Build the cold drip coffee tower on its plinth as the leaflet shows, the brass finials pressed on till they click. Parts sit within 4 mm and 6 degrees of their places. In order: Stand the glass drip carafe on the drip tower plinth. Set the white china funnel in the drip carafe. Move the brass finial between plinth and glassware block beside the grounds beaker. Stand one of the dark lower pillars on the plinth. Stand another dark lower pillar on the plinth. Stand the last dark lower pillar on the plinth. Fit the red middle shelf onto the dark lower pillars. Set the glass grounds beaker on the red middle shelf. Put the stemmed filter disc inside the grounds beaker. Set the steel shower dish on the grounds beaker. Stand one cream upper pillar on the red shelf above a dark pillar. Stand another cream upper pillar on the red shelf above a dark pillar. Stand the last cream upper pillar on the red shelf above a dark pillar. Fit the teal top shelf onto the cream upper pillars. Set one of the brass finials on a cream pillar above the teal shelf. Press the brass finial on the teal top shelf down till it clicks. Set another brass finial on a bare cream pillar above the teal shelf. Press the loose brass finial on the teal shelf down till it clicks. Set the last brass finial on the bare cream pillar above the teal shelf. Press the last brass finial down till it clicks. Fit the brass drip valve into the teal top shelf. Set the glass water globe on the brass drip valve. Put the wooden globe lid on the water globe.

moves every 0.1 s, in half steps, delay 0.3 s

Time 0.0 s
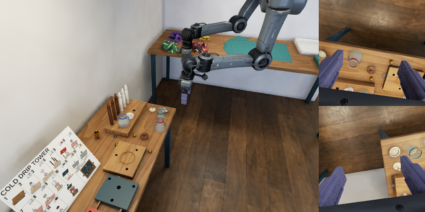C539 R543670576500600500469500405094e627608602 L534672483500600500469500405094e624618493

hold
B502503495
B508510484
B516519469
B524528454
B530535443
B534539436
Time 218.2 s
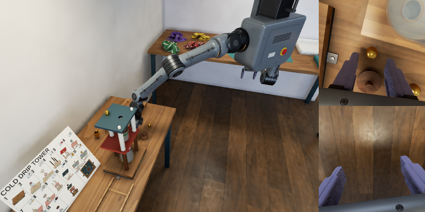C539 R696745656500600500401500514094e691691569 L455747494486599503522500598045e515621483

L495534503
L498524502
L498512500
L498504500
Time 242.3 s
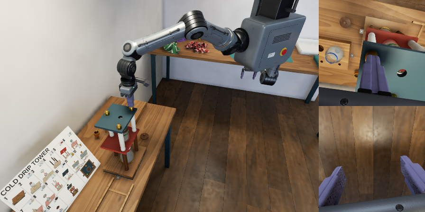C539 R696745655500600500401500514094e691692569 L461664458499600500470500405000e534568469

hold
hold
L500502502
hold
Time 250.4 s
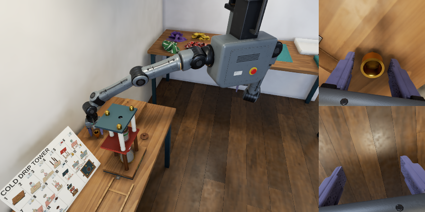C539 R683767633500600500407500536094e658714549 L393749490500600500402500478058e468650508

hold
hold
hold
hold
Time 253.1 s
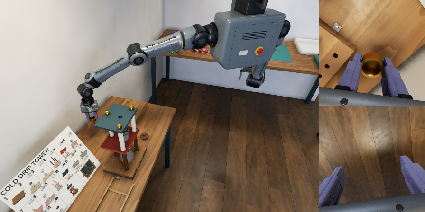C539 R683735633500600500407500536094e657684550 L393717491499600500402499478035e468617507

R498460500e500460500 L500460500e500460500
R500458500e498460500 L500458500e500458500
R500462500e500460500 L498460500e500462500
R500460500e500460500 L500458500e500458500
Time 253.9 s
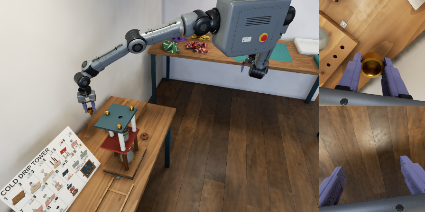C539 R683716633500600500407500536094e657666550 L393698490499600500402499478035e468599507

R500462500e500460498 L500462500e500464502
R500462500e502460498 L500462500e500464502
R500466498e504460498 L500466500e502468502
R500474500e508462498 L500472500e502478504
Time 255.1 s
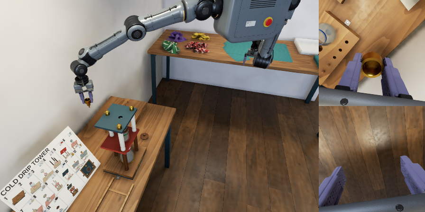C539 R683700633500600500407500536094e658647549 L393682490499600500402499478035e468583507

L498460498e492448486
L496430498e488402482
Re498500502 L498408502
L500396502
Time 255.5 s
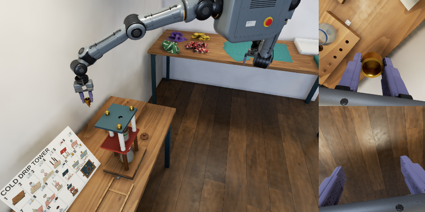C539 R683700633500600500407500536094e658647549 L393680490499600500402499478035e468581507

L502396500
L500408498
L500430498
L500458500
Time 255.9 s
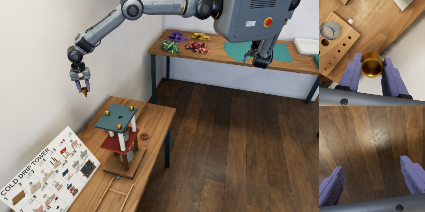C539 R683700633500600500407500536094e658647549 L392660491499600500402499478035e466557505

hold
hold
L500498500
hold
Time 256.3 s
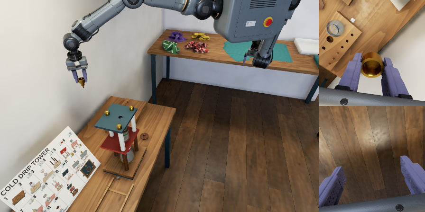C539 R683700633500600500407500536094e658647549 L392647490499600500402499478035e468545504

B500500502
L500500500 B500500511
B500500526
B500501542
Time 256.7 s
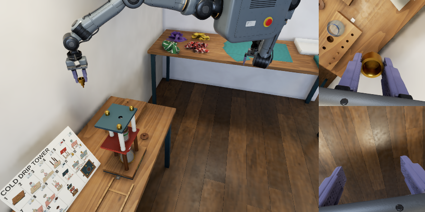C539 R683700633500600500407500536094e658647549 L392646490499600500402499478035e468544504

B500502555
B500502562
B501501564
B501501560
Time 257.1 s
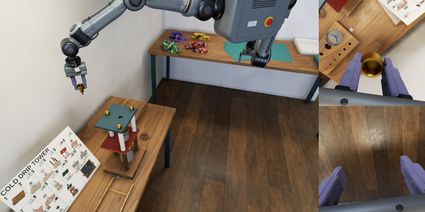C539 R672700639500600500404500526094e656647553 L397647469499600500405499469035e470544494

B500501552
B500501539
B500501523
hold
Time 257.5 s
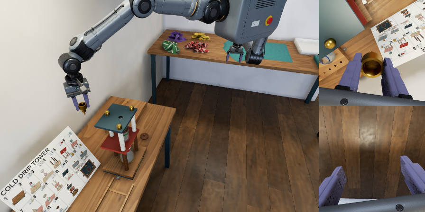C539 R652700648500600500400500510094e650647561 L410647434499600500412499453035e479544467

hold
hold
hold
hold
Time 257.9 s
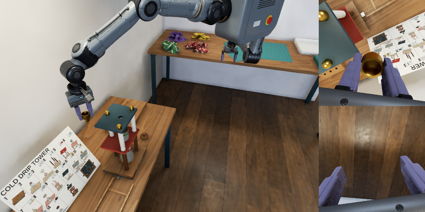C539 R642700651500600500400500502094e647647564 L418647418499600500416499446035e484544457

L515500512500502500500
L533502527500506500500
L552500544500514500500
L567500556501520498500
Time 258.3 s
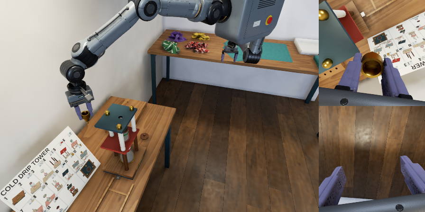C539 R642700651500600500400500502094e647647564 L417647418499600500416499446035e484544457

L574502560501522498500
L574508560501524498500
L571520557501524498500
L564534553501522498500e504480512
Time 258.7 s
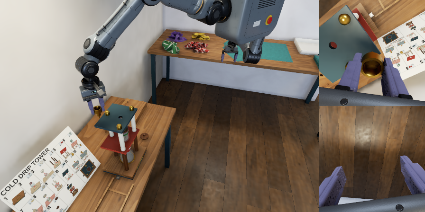C539 R642700651500600500400500502094e647647564 L430647429499600499410499457035e488532458

L547544540500518500500e495500509
L531548526500514500500e489516502
L517546512
L506540502500502500500
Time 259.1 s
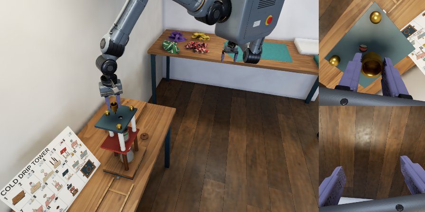C539 R642700651500600500400500502094e647647564 L445653441500600499404500473035e492523460

L500524500
hold
hold
hold
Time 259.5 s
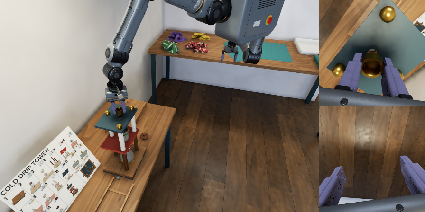C539 R642700651500600500400500502094e647647564 L448663443500600500402500478035e489528460

L501502498
L499506497
L499510497
L498510499
L498510499
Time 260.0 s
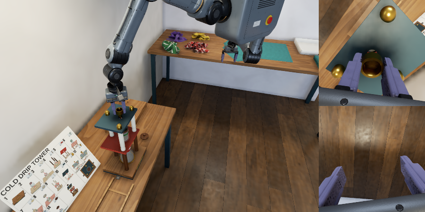C539 R642700651500600500400500502094e647647564 L448663444500600499402500478035e489529460

L500510500
L501510498
L501510498
L500510500
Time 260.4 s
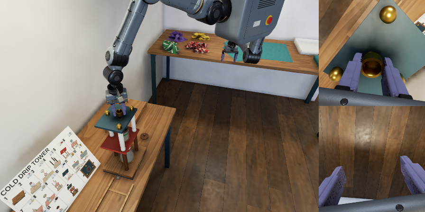C539 R642700651500600500400500502094e647647564 L448665443500600500402500478035e488531459

L500510500
L500510500
L500510500
L498508499
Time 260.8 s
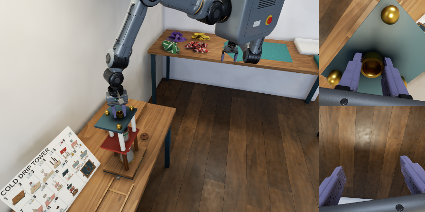C539 R642700651500600500400500502094e647647564 L448668443500600500402500478035e487533459

hold
L500500500
hold
hold
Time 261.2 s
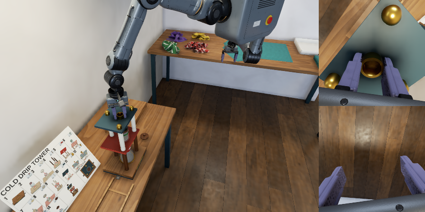C539 R642700651500600500400500502094e647647564 L448670443500600500402500478035e487535458

L500500500500500500514
hold
hold
hold
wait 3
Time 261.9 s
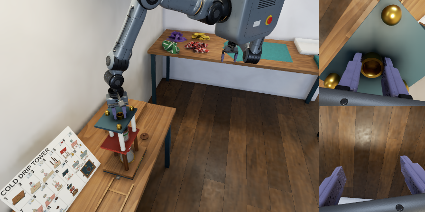C539 R642700651500600500400500502094e647647564 L448670443500600500402500478035e486535458

L500490500
L500476500
L498468499
L500468500
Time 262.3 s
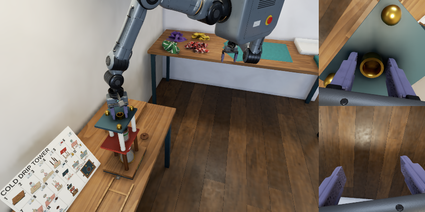C539 R642700651500600500400500502094e647647564 L448670443500600500402500478049e486535458

L500476500
hold
L500498500
hold
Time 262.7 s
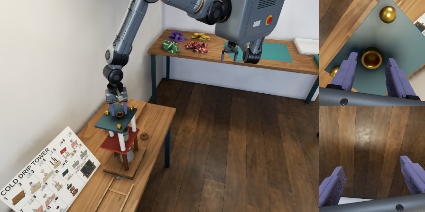C539 R642700651500600500400500502094e647647564 L448664443500600500402500478049e488530459

L500500500500500500527
L500494511
L498484529
L493476557502500501500
L488474581504498501500
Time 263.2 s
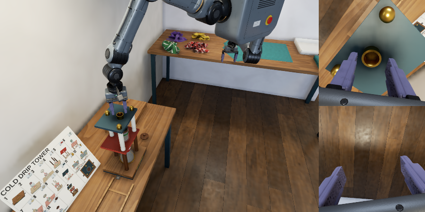C539 R642700651500600500400500502094e647647564 L448663443500600500402500478049e489529459

L490486594506498502500
L490502600506498500500e492502512
L492520601506496500500e482520509
L493532597508496503500e480534503
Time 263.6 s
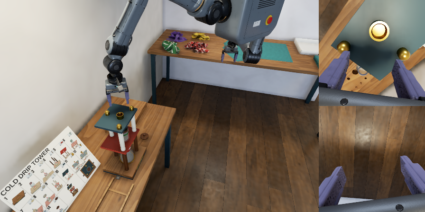C539 R642700651500600500400500502094e647647564 L446658458499600501403499477076e490524461

L492542593508496503500
L491550590508496503500
L488554587508496503500
L486558582506498500500
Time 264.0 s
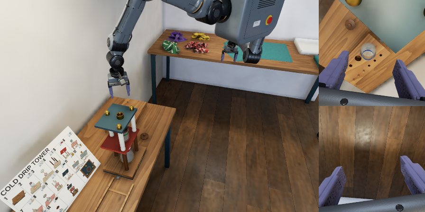C539 R642700651500600500400500502094e647647564 L445662477498600506403499475076e487528463

L485562579506498502500
L484564579508496503500
L484566579508496503500
L487566578508496503500
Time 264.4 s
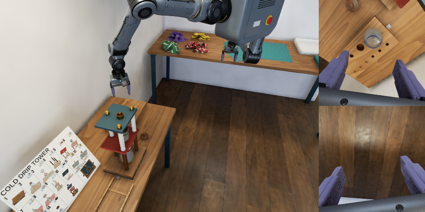C539 R642700651500600500400500502094e647647564 L441675499497599512404500472076e481544462

L489566579508496503500
L491564580508496503500
L495564581506496502500
L496564582506498502500
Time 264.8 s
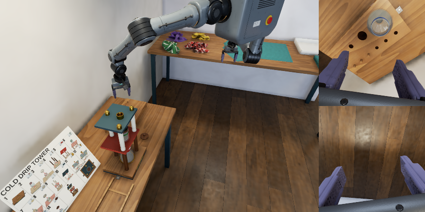C539 R642700651500600500400500502094e647647564 L438690516495598517405500469076e480571460

L497564580505498504500
L497564575503498503500
L496556564
L498544548502498501500
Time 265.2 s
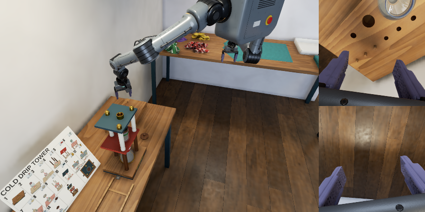C539 R642700651500600500400500502094e647647564 L437705534493597522406501467076e483596469

L499528525
L500512506
hold
hold
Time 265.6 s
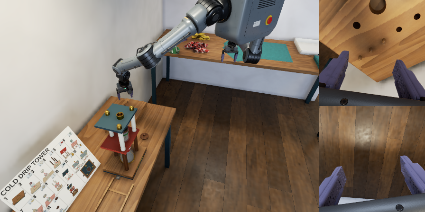C539 R642700651500600500400500502094e647647564 L436715546492597523406501466076e485609483

hold
B500500506
B500500520
B500500538
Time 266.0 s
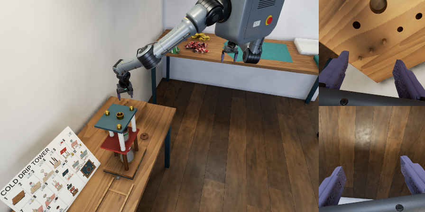C539 R642700651500600500400500502094e647647564 L436717547492597523406500466076e485610485

B500500551
B500500555
B500500550
B500500537
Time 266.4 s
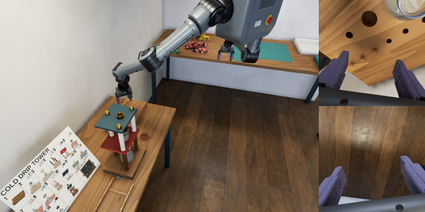C539 R632700653500600500400500494094e645647566 L436717533490597522409500458076e488610477

L501500503 B500500519
hold
hold
hold
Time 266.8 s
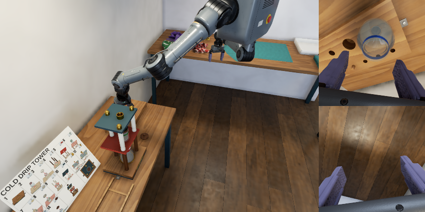C539 R615700655500600500402500480094e639647571 L437717509487597521416500446076e497610459

hold
hold
hold
L498514499
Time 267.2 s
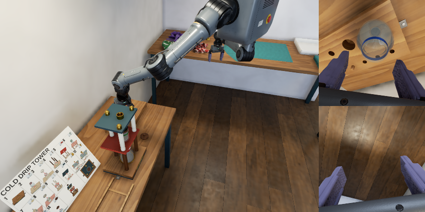C539 R615700655500600500402500480094e639647571 L437717509487597521416500446076e498610459

L495530497
L496542502
L495544504
L496536507
L497526505
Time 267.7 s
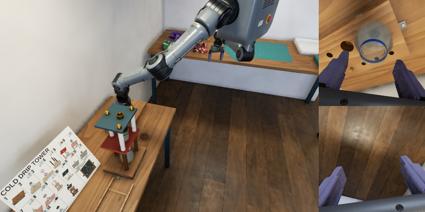C539 R615700655500600500402500480094e639647571 L436719509487597521416500446076e498612461

hold
L500504500
hold
L500500500500500500465
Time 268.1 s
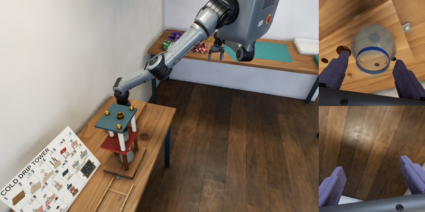C539 R615700655500600500402500480094e639647571 L435728510487597521416501446076e498616469

hold
hold
hold
hold
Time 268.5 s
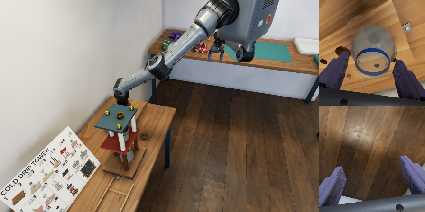C539 R615700655500600500402500480094e639647571 L435728510487597521416500446076e498616470

hold
hold
hold
hold
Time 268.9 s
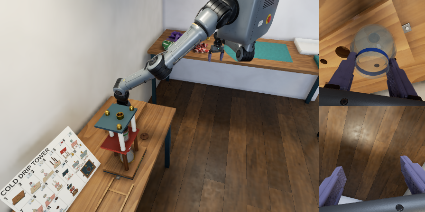C539 R615700655500600500402500480094e639647571 L435728510487597521416501446052e498616470

hold
L500502500
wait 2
L499478502
L500452500
L499422497500502500500
L500402496500504500500
L505394492500506500500
L510394488500508500500
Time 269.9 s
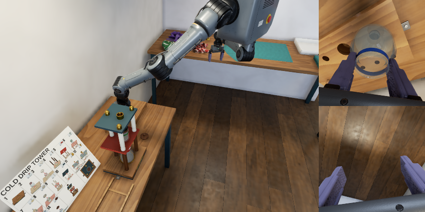C539 R615700655500600500402500480094e639647571 L435723510487597521416500446052e498614465

L514396481501508498500
L516396475501506498500
L517398468500506500500
L521400463500508500500
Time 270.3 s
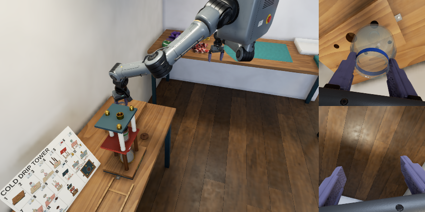C539 R615700655500600500402500480094e639647571 L437701508487597521413499450052e497602451

L523402460501508498500
L523406456501508498500
L525408452500508500500e508330484
L526410448500508500500e522336495
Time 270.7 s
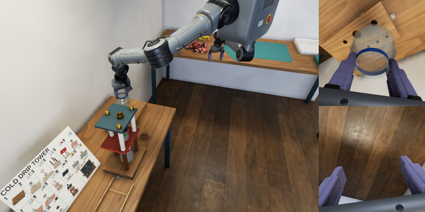C539 R615700655500600500402500480094e639647571 L441678502488597521411499455052e497582438

L521412440501506498500
L516418432501506498500
L504426422500508500500
L499442412500508500500
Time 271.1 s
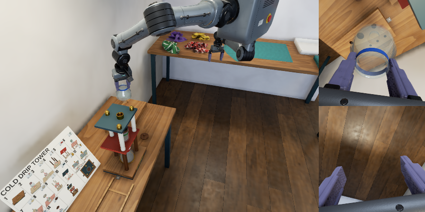C539 R615700655500600500402500480094e639646571 L446658491489597522408499460052e499548434

L497458404500506500500
L496472396500506500500
L498482395500506500500
L499490400499504502500
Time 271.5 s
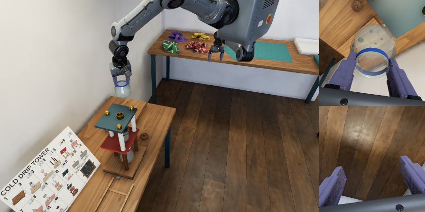C539 R615700655500600500402500480094e639647571 L449642474491597523406500465052e509527433

L500508425
L501520453498502499500
L500516477
hold
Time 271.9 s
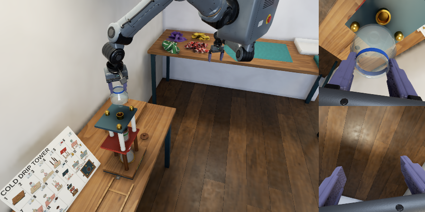C539 R615700655500600500402500480094e639647571 L448638452492597523405500469052e516522432

hold
hold
hold
L498500496502500501500
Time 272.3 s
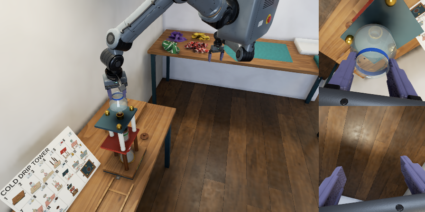C539 R615700655500600500402500480094e639647571 L448640445493597523405500470052e515523431

L496500495504500500500
L498504496
L498508499
L500510500
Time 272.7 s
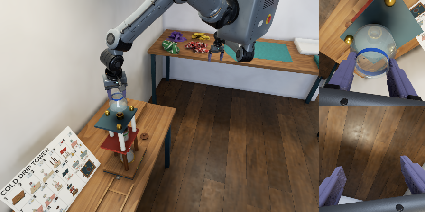C539 R615700655500600500402500480094e639647571 L448640445492597523405500470052e515523431

L500510500
L498510499
L500510500
L500510500
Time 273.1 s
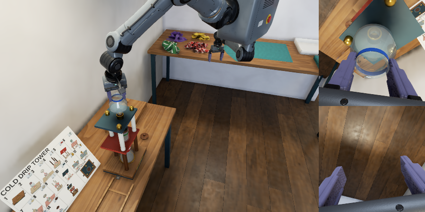C539 R615700655500600500402500480094e639647571 L448642444493597525405500470052e514525431

L500510500
L500510500
L500510500
hold
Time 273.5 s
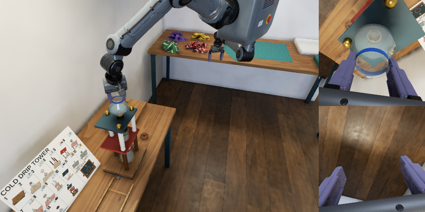C539 R615700655500600500402500480094e639647571 L448645444493597524405500470052e513527430

L500500500
hold
hold
hold
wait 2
